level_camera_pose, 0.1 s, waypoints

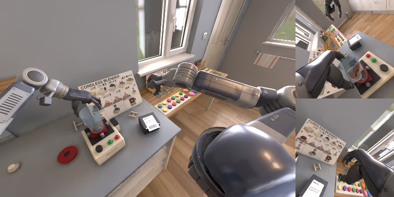R 27 324 466, -17 94 29, -42 -33 84, 38, tips 15 20 124, 24 74 126, 6 74 125, -10 40 66, -22 39 60. L -298 391 373, 0 100 1, -85 1 -52, 84, tips 15 2 124, 23 -97 125, 6 -95 125, -10 -43 56, -22 -42 51. Base. Head -33 39. Camera 655, 0 64 77, 100 0 0
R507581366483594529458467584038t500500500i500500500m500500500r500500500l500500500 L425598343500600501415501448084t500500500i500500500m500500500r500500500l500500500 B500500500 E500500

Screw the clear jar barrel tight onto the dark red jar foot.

R507581366483594529457467584039 L426598342499600500409499459069t499488501i502511502m501503501r500501500l501500501
